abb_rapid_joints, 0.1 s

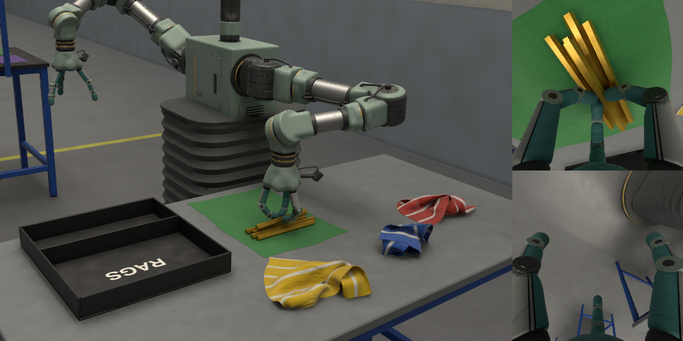R joints -30 130 26 113 -84 81 104, 414 -346 190, 0 0 -100, 0 100 0, 142, tips 0 -82 147, 71 41 147, -71 41 147. L joints 91 115 -104 136 -130 98 86, 180 487 24, 0 0 -100, -7 100 0, 7, tips 0 19 133, 7 -4 133, -7 -5 133. Torso joints 342. Base. Camera 1059 1560 655, -56 -75 -34, -81 58 4
T_ROB_R: MoveAbsJ [-29.8,130.4,25.8,113.5,-83.8,80.7,104.2], vmax, fine, tool0;
T_ROB_R: g_MoveTo 142.1;
T_ROB_R: Set_thumb [0.0,-81.8,146.7];
T_ROB_R: Set_index [70.7,40.8,146.7];
T_ROB_R: Set_middle [-70.7,40.8,146.7];
T_ROB_L: MoveAbsJ [91.3,114.9,-103.6,136.0,-129.7,98.5,86.0], vmax, fine, tool0;
T_ROB_L: g_MoveTo 7.4;
T_ROB_L: Set_thumb [0.0,18.9,133.0];
T_ROB_L: Set_index [6.6,-4.2,132.9];
T_ROB_L: Set_middle [-6.9,-4.8,132.8];
Set_torso [342.1];
Set_base [0.0,0.0,0.0];

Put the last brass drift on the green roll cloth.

T_ROB_L: MoveAbsJ [91.3,114.9,-103.8,136.1,-129.8,98.3,86.2], vmax, fine, tool0;
T_ROB_L: g_MoveTo 0.0;
T_ROB_L: Set_thumb [0.0,14.4,130.6];
T_ROB_L: Set_index [1.4,-0.4,128.8];
T_ROB_L: Set_middle [-2.0,-1.0,128.8];
Set_base [0.1,0.0,0.0];
